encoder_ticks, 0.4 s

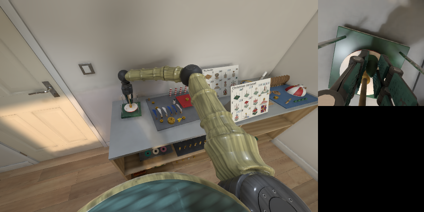R joints 96 21 73 73 100 78 -120, 897 -46 893, 0 -1 -100, -18 -98 1, 20. Torso joints 633. Base. Head -21 42. Camera 128 -30 1488, 69 -26 -68, -35 -94 0
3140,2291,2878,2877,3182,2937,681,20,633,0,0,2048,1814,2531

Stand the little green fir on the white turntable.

3133,2290,2875,2876,3179,2930,681,17,633,0,0,2048,1814,2531
